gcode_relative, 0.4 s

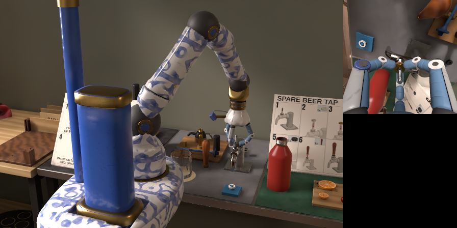R 412 -214 123, -1 1 -100, 98 -18 -1, 19, tips 0 -18 132, 15 9 133, -15 9 132. Base. Camera -1066 -548 786, 87 35 -34, 37 -93 -1

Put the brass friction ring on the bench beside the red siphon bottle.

G91 G1 X0.0 Y0.0 Z2.8 A0.0 B0.0 C0.0 S4.4
